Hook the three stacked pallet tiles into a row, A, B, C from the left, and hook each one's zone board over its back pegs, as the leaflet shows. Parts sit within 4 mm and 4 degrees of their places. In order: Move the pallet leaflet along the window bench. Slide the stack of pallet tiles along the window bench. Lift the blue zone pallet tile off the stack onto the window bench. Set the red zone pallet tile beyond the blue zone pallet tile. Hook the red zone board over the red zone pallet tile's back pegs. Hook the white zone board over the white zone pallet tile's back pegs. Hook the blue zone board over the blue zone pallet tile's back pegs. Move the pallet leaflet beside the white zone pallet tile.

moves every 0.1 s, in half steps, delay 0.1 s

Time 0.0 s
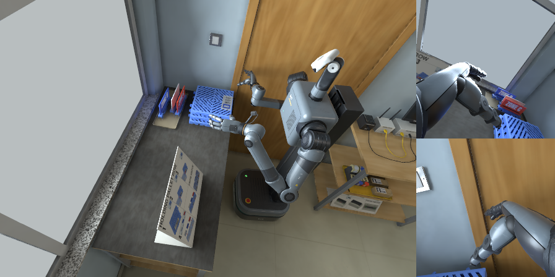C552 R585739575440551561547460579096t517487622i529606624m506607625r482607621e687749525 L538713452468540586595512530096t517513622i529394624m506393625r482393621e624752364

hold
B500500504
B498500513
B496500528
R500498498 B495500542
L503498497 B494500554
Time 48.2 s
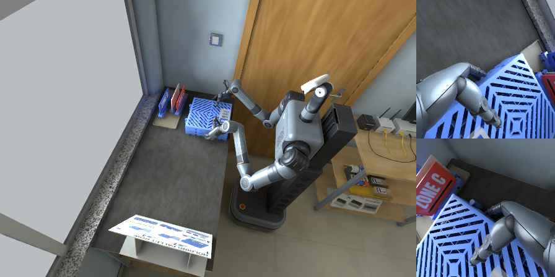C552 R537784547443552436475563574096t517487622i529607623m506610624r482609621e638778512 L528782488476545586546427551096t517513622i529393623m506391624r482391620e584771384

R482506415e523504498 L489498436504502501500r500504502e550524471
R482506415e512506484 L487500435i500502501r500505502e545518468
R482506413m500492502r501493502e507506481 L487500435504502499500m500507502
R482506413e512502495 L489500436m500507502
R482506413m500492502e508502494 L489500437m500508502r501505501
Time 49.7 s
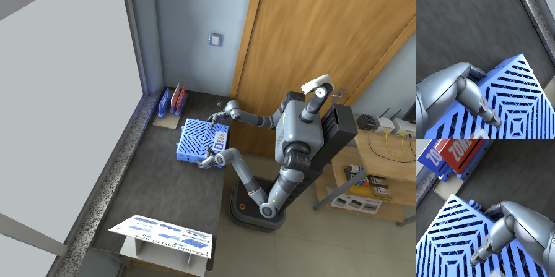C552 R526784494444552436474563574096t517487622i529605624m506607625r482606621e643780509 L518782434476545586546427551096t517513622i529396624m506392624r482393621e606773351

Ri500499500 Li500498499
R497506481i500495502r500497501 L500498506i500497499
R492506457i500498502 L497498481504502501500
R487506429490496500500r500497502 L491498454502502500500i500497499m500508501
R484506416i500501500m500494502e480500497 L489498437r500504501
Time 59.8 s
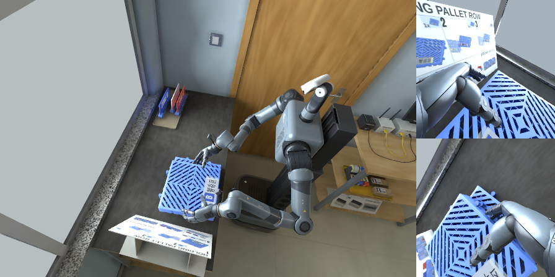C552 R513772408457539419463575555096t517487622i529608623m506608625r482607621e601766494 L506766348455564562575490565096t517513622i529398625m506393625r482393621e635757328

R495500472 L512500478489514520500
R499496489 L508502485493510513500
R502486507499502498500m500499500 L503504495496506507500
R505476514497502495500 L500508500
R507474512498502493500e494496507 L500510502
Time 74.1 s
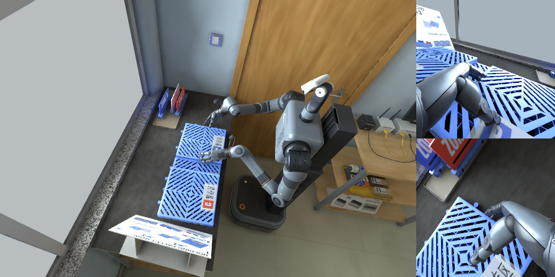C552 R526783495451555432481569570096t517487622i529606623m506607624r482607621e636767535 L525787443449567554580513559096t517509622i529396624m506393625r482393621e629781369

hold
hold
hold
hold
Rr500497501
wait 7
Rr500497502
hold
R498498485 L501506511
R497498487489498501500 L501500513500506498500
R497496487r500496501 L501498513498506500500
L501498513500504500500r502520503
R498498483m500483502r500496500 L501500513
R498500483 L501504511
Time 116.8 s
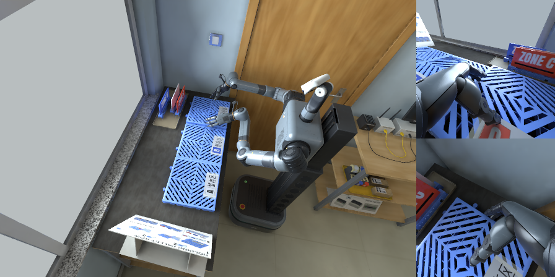C552 R537785567451565442486560579096t517487622i529606623m506607624r482607621e652750551 L537786516451571550580513559096t518508622i529396624m506393625r482393621e579757417

R496500484498498501500 L502504507504504499500e492496498
L502506507506504500500e488494497
R496500484498498501500 L502504507
R498500485 L504504507e492494498
Lt499500500e492494498
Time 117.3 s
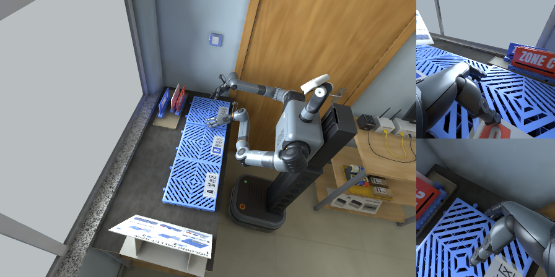C552 R537785566451565443486559580096t517487622i529606623m506607624r482607621e652750551 L536787516451570552580512559096t518508622i529396624m506393625r482393621e577756417

Rr500498501
L502500507502504499500
hold
Lr501515504
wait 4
Lt499500500
hold
hold
Lr501516503
hold
hold
hold
L504502509
Lr501515502
hold
hold
hold
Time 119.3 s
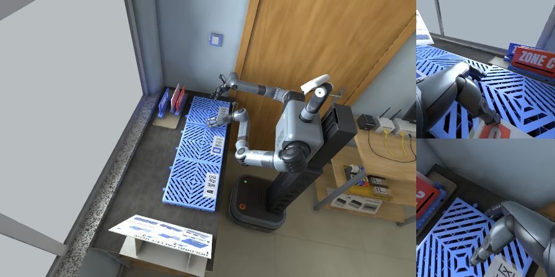C552 R537785566451565443486559580096t517487622i529606623m506607624r482607621e652750551 L537787516451570552580512559096t517508622i529396624m506393625r482392621e576756417

hold
hold
Lr502516504
Rr500498500
hold
hold
hold
Lr502517504
hold
Lt500501500
Lt500501500
Rr500498501 Lt500500499
Lt500499500
hold
hold
hold
Lr502517503
hold
hold
hold
hold
Lr502517503
hold
hold
hold
hold
hold
hold
hold
Lt499500500
hold
hold
hold
hold
hold
hold
hold
hold
hold
hold
hold
hold
hold
Lr502517504
hold
hold
Rr500499501
hold
Rr500498501
Lr502517503
Rm500481502
hold
hold
hold
hold
hold
Rr500498500
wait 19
Lt500501500r502517502
Rm500482502 Lt500501500
Lt500500499
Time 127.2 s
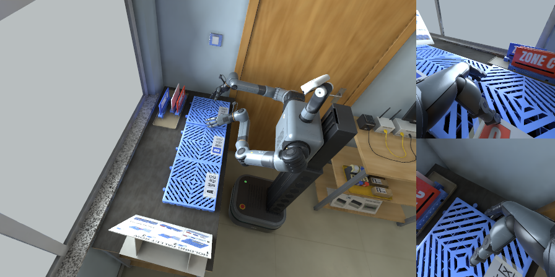C552 R537785566451565443486559580096t517487622i529606623m506607624r482607621e652750551 L536787516451570552580512559096t518509622i529396624m506393625r482393620e576756417

Lt500499500
Lr502517503
Rr500498501 Lr502517504
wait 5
Lt499500500
hold
Lr502517504
hold
hold
hold
Rm500484501r500498500 Lt499498501i500501500r501515504
R497500489t500506502i499495501m500495501r500499500 L503500505t499487503i499506501m500506500r500504501
R498500493t500511501i499489501m500499500 L501500502t499483502i499510501m500512500r500502500e487492493
R499500498t500511502i499489501r500499500 L499502498t499487500i499509499m500511500r500501500e482486491
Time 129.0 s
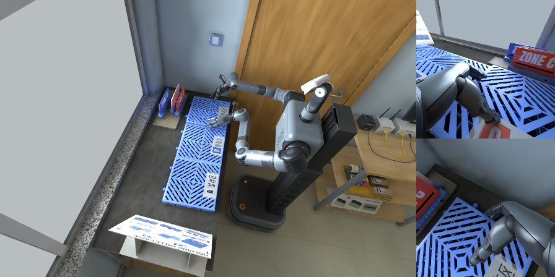C552 R537785566451565443485559579096t517488622i529604624m506608624r482607621e652750551 L537787516451570552580512559091t517505623i528401626m506394625r482392621e576756417

R500500502t500512500i499488500m500498501r500499500 L496502493t499493499m500511500e483488492
R500500502498500500500t500511500i499488500 L498502493498502500500t500494499i500505499m500512500e487490495
R501500504t500510500i499489500 L498504493496502501500t500490500i499509500m500512500e486488497
R500500506t500511500i499489500 L496504493494500500500t500489500i499512500m500512500e487488501
R500498506t500511500i499489500 L496504493492500500500t500490500i499511500m500512500e491488504
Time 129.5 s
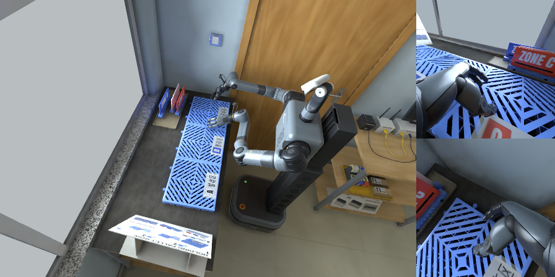C552 R537785567451565442485560579073t517507624i527584625m506607625r482607621e652750551 L537787515452571552581513557057t517488624i527413625m506414625r482393621e572752415

R500488508t500512500i499488500 L499494496492500500500t500493500i499511500m500512500e497494503
R502476509t500510500i499495500 L499480498t500498499i500503499m500502499r500501500
R504458509t500503500i500496500 L500458498t501486496i499510498m500504498r500503501
R504444509t500502500 L499440496502500500500t500502500i500503500m500503500r500502500
R500442510504496501500 L496430491504500499500t500501501r501507500
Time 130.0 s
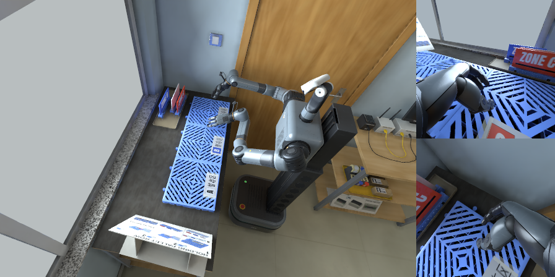C552 R537780569451564441485560578051t517521624i526572625m506607625r482607621e652748553 L536783513452573549581516557032t517475623i526428624m506426624r482394621e571750416

R498452508506492500500 L492424482t500497500i500503500m500502500r501511500
R496468509511486497500 L489416468500502500500t500502500i500500501m500501500r500501500
R492482506516480496500t500501500 L484412455498504500500t500499500i500503500m500502500r500502500e464478462
R490488506519478497500 L482418448497504497500t500504501i500498500m500500501r502520500e464476456
R490490506519478497500 L480430446497504497500r503529499
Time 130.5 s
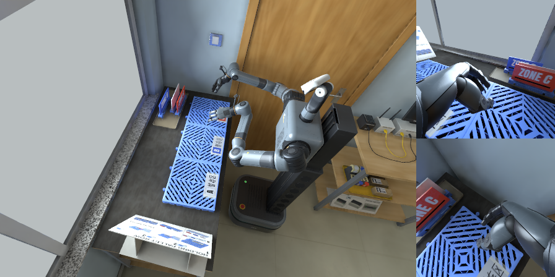C552 R537769572458570442478554581050t517522624i526570625m506607625r482607621e649743556 L534762507453573550582514555027t517475623i525431625m506431624r483401621e564746409

R492490508520476495500t500503499i500496499m500498500r500498501 L479450443496506499500m500499500r502522499
R492490508522474495500t500499500i500500499r500497500 L480466441496506499500r501510499
R490490506522472495500t500501500i500501500m500493500r501492500 L478482439496504499500e484498438
R490488506522472495500m500489500r501489500 L479494437496506499500e488498433
R490488508524472496500m500489500r501488500 L479500437497506497500e495500431
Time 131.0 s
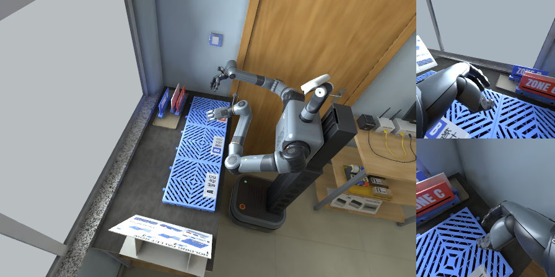C552 R535767574474582449460539583047t517523624i526569624m506604625r482602621e645738558 L528749491457575550585515551030t517477624i526430625m506430625r485429621e558744395

R490488508524472496500m500489500r501488500 L477500435497506497500e499500430
R490488506524472496500m500489500r501489500 L479500435497506497500e501498430
R490488506524474496500m500488500r501488500 L479500437494506499500
R490488506522474495500m500488500r501488500 L479500437496504499500
R491490504522472495500m500488500r501488500 L479500435497504497500
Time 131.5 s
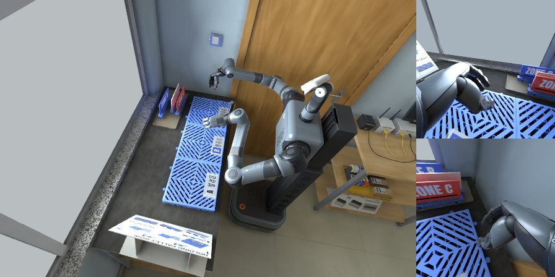C552 R532765576489593464440523577037t517524624i526570625m506585625r484583621e641733560 L523749474462578550588515545030t517477624i526430625m506430625r485429621e558744375

R491490504524472496500t500501500i500498500m500498500r501491500 L479500435e513490431
R490490506524472496500t501513497i499492498m500499499 L479498437498502500500e515486432
R490490506524472496500t499499500i500501500m500497500 L479500437498504500500e521486433
R490490506522472495500i500502500m500495500 L479500437e525486432
R491490504522472495500t499493501m500495500 L479500435498502500500
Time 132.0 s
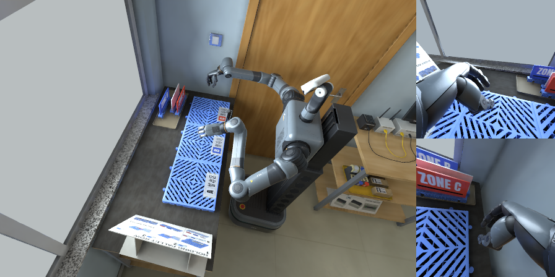C552 R530762578501599484422510562024t518531623i525566624m506576624r485571621e638729561 L517749457465580549590514541030t517477624i526430625m506430625r485429621e562741356

R493490504524472496500m500496500 L479500435496502499500
R493490504524472496500 L479502435498502500500
R491490504522472495500m500499500 L479506437499502498500
R491492504522472495500 L479512437e537474441
R493492504522474495500 L480516437500500500500e538472446
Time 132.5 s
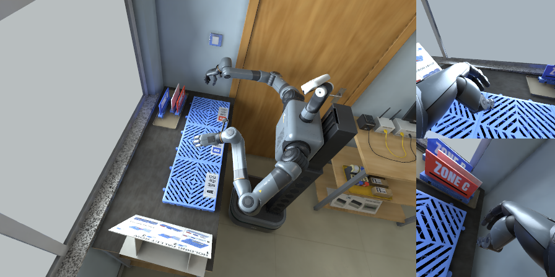C552 R527760580506600507409503540029t517524624i526569624m506570625r485570621e636726561 L511750439467581549591514539030t517477624i526430625m506430625r485429621e571737339

R495494505519478497500 L484514449
R497496503513484497500 L488508464
R498498501507492498500 L494504482
hold
hold
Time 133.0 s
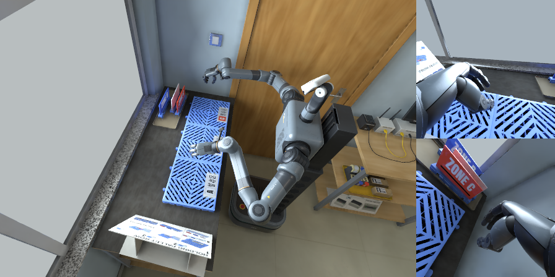C552 R526758581507597523403501524029t517524624i526569624m506570625r485570621e635724562 L507753427467581549591514539030t517477624i526430625m506430625r485429621e578732329

L500500500
B501500501
B509500511
R500500500 B524501529
R492502498 L492504498 B538502547
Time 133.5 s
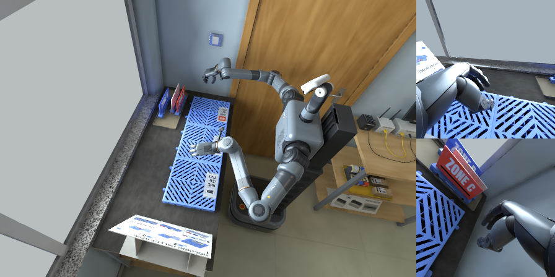C552 R525758581507597523403501524029t517524624i526569624m506570625r485570621e633724562 L507753427467581549591514539030t517477624i526430625m506430625r485429621e578732329

L487510495 B546502555
R487504495 B545502552
R500498498 B537501542
B521501524
L512492503
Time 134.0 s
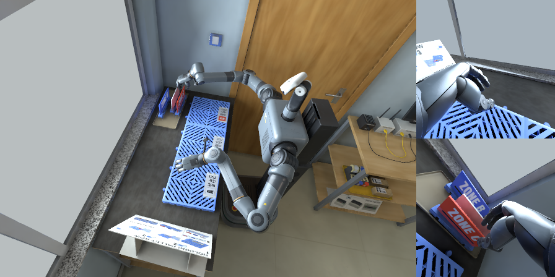C552 R476759557503597524400502505030t517524624i526569624m506570625r485570621e588724559 L487754402459581542582513556030t517477624i526430625m506430625r485429621e577732320

R513494507 L511492507
R509496506
hold
hold
hold
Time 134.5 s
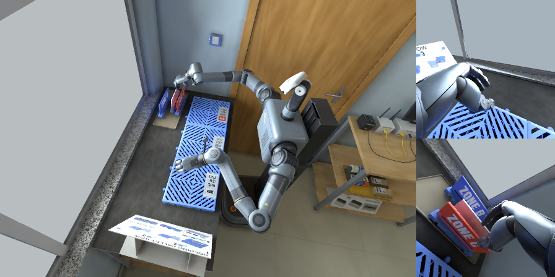C552 R475758556502597524400501504030t517524624i526569624m506570625r485570621e586724559 L487753402458581541581514556030t517477624i526430625m506430625r485429621e576732320

hold
hold
hold
hold
R498520491t500505500i500496500m500495500r500495500
